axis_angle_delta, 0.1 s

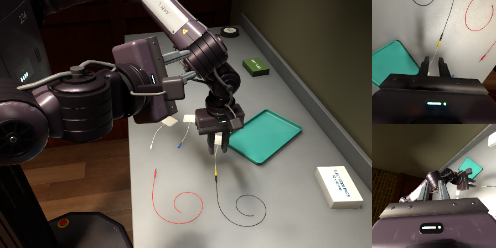R 490 -178 385, 55 81 -20, 24 -38 -89, 24. L 567 -29 62, 0 0 -100, -98 -21 0, 24. Camera 502 -642 636, -2 78 -63, 100 1 -2

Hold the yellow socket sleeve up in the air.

right position: 0.1 0.3 0.6; rotation: 0.88 -0.46 -0.10 5.2
left position: -0.2 -2.1 -1.3; rotation: 0.01 0.01 -1.00 8.5
